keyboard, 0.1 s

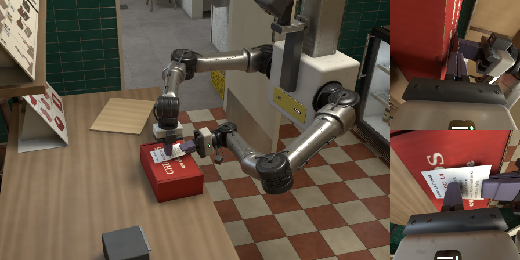R -78 915 1386, -2 100 0, 94 2 33, 0. L -21 920 1407, -93 15 -33, -14 -99 -5, 0. Base. Camera 1022, 1 51 86, 100 -2 0

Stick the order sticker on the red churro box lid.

R> f3 s1 L> x1
